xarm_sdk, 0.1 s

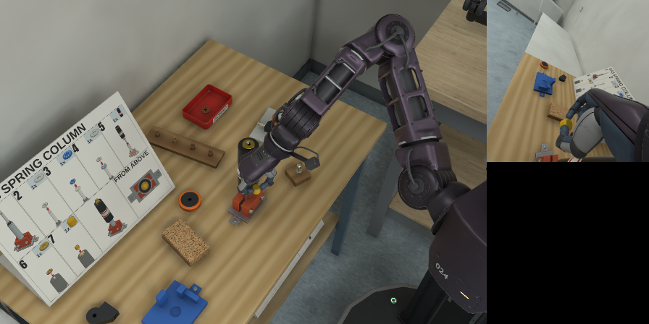R 336 -384 217, 0 -1 -100, 98 -17 0, 6, tips 15 25 91, 15 51 92, 5 38 53, -8 35 48, -18 35 43. Base. Camera 752 194 1283, -33 -50 -80, -83 55 0
arm.set_servo_cartesian([336.1, -384.3, 216.8, 180.0, 0.4, 79.9])
arm.set_gripper_position(65)
arm.move_thumb(15.0, 25.5, 90.8)
arm.move_index(14.9, 50.6, 92.2)
arm.move_middle(5.4, 37.9, 52.8)
arm.move_ring(-8.0, 35.0, 47.6)
arm.move_little(-18.1, 34.6, 42.9)
base.move(0.0, 0.0, 0.0)

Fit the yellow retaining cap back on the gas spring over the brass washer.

arm.set_servo_cartesian([325.2, -409.0, 265.9, 179.8, -0.1, 77.5])
arm.set_gripper_position(0)
arm.move_thumb(15.8, 33.3, 87.6)
arm.move_index(15.9, 43.2, 88.6)
arm.move_middle(5.4, 38.0, 52.9)
arm.move_ring(-8.5, 35.5, 47.2)
arm.move_little(-17.6, 33.9, 43.6)
base.move(0.0, -0.1, 0.0)
